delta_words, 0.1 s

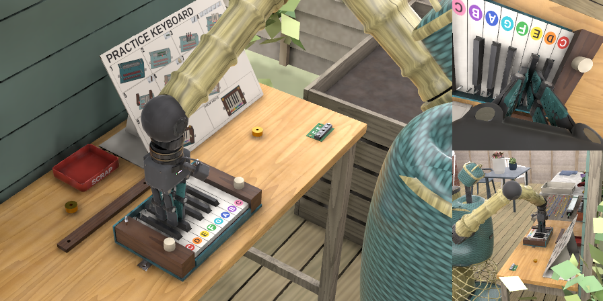R -112 990 1087, 0 100 0, -60 0 -80, 10. Camera 1049, 0 61 79, 100 0 0

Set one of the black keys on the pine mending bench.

R up 10 near 1 close 10
